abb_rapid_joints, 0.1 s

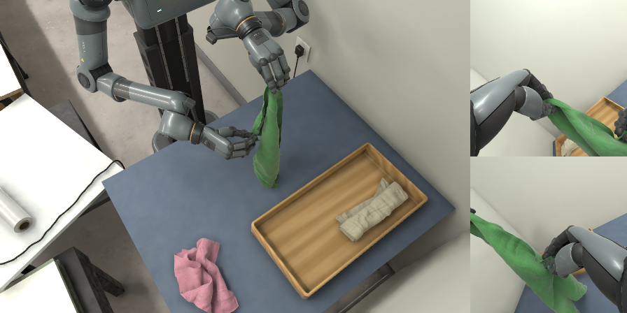R joints -2 21 -22 116 50 -28 51, 551 -33 1081, 16 96 -23, 99 -16 2, 0, tips 16 45 121, 24 56 124, 6 57 124, -13 53 121. L joints 38 27 -48 127 -16 -93 52, 551 32 1254, 56 10 -82, -83 10 -56, 0, tips 17 -40 124, 24 -53 125, 6 -49 125, -13 -48 121. Torso joints 810. Base. Camera 1009 -362 1938, -43 26 -87, 54 84 -1
T_ROB_R: MoveAbsJ [-2.4,21.5,-22.4,116.1,50.2,-27.9,51.0], vmax, fine, tool0;
T_ROB_R: g_MoveTo 0.0;
T_ROB_R: Set_thumb [15.9,44.6,120.9];
T_ROB_R: Set_index [24.4,56.4,123.8];
T_ROB_R: Set_middle [5.6,57.3,123.8];
T_ROB_R: Set_ring [-13.1,53.4,121.3];
T_ROB_L: MoveAbsJ [37.7,27.0,-48.4,127.3,-15.8,-93.3,52.5], vmax, fine, tool0;
T_ROB_L: g_MoveTo 0.0;
T_ROB_L: Set_thumb [17.2,-39.7,123.8];
T_ROB_L: Set_index [24.0,-52.7,125.5];
T_ROB_L: Set_middle [5.6,-49.3,125.4];
T_ROB_L: Set_ring [-12.6,-47.9,121.1];
Set_torso [810.0];
Set_base [0.0,0.0,0.0];

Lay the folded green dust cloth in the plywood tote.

T_ROB_R: g_MoveTo 1.8;
T_ROB_R: Set_thumb [16.9,36.6,122.9];
T_ROB_R: Set_index [24.4,58.5,124.4];
T_ROB_R: Set_middle [5.6,59.3,124.3];
T_ROB_R: Set_ring [-13.7,59.5,121.3];
T_ROB_L: g_MoveTo 0.1;
T_ROB_L: Set_thumb [20.7,-66.9,111.5];
T_ROB_L: Set_index [22.9,-34.6,117.3];
T_ROB_L: Set_middle [5.6,-40.2,120.3];
T_ROB_L: Set_ring [-13.1,-47.8,121.1];
